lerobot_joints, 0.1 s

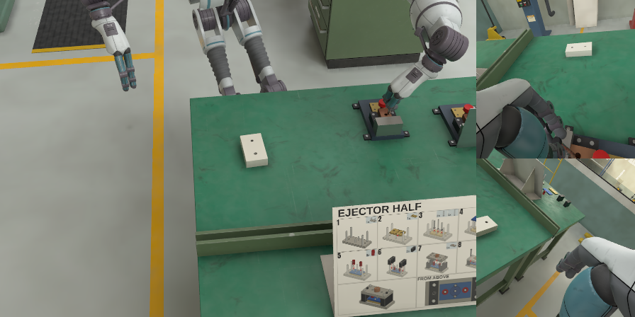R joints 55 143 -34 112 -32 34 160, 540 -606 264, 0 0 -100, 100 0 0, 119, tips 21 -14 152, 30 130 154, 6 130 155. L joints 137 29 -97 54 128 -85 -44, 894 166 143, -29 6 -95, -28 95 15, 3, tips 21 -46 153, 34 -71 154, 9 -67 154. Torso joints 271. Base. Camera 1982 -800 1326, -65 25 -72, 39 92 -2
{"right_j1.pos": 54.8, "right_j2.pos": 142.6, "right_j3.pos": -34.4, "right_j4.pos": 112.2, "right_j5.pos": -31.7, "right_j6.pos": 33.7, "right_j7.pos": 160.5, "right_grip.pos": 100, "right_thumb_x.pos": 21.3, "right_thumb_y.pos": -13.5, "right_thumb_z.pos": 151.9, "right_index_x.pos": 30.0, "right_index_y.pos": 129.6, "right_index_z.pos": 153.6, "right_middle_x.pos": 5.7, "right_middle_y.pos": 130.3, "right_middle_z.pos": 154.5, "left_j1.pos": 136.8, "left_j2.pos": 29.4, "left_j3.pos": -96.6, "left_j4.pos": 53.8, "left_j5.pos": 128.3, "left_j6.pos": -84.7, "left_j7.pos": -43.7, "left_grip.pos": 2, "left_thumb_x.pos": 21.3, "left_thumb_y.pos": -45.6, "left_thumb_z.pos": 152.6, "left_index_x.pos": 34.4, "left_index_y.pos": -70.6, "left_index_z.pos": 154.5, "left_middle_x.pos": 9.3, "left_middle_y.pos": -67.0, "left_middle_z.pos": 153.8, "t1.pos": 270.5, "forward.pos": 0.0, "left.pos": 0.0, "turn_left.pos": 0.0}

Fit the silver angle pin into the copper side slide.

{"right_j1.pos": 54.8, "right_j2.pos": 142.6, "right_j3.pos": -34.4, "right_j4.pos": 112.2, "right_j5.pos": -31.7, "right_j6.pos": 33.7, "right_j7.pos": 160.4, "right_grip.pos": 100, "right_thumb_x.pos": 21.2, "right_thumb_y.pos": -13.5, "right_thumb_z.pos": 151.9, "right_index_x.pos": 30.0, "right_index_y.pos": 129.5, "right_index_z.pos": 153.6, "right_middle_x.pos": 5.7, "right_middle_y.pos": 130.2, "right_middle_z.pos": 154.5, "left_j1.pos": 136.6, "left_j2.pos": 29.5, "left_j3.pos": -96.5, "left_j4.pos": 53.9, "left_j5.pos": 128.4, "left_j6.pos": -84.7, "left_j7.pos": -43.6, "left_grip.pos": 0, "left_thumb_x.pos": 22.4, "left_thumb_y.pos": -53.8, "left_thumb_z.pos": 150.6, "left_index_x.pos": 32.5, "left_index_y.pos": -64.7, "left_index_z.pos": 152.9, "left_middle_x.pos": 8.8, "left_middle_y.pos": -64.3, "left_middle_z.pos": 153.2, "t1.pos": 270.5, "forward.pos": 0.0, "left.pos": 0.0, "turn_left.pos": 0.0}
